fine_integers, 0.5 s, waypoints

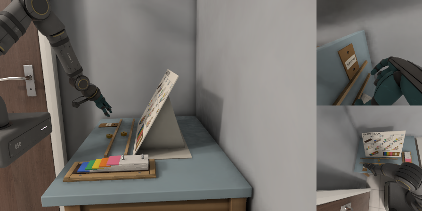R 344 412 849, 56 0 -83, 0 100 0, 39, tips 13 4 96, 13 75 96, 5 37 62. Base. Camera 533 -649 1101, 3 98 -20, 100 -4 -3
34421,41175,84900,5,25497,-6,3866,1255,435,9591,1258,7455,9647,541,3667,6245,0,0,0

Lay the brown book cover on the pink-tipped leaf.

32758,46361,83232,4,25443,31,3876,1251,462,9604,1261,7451,9687,542,3669,6176,2,8,3
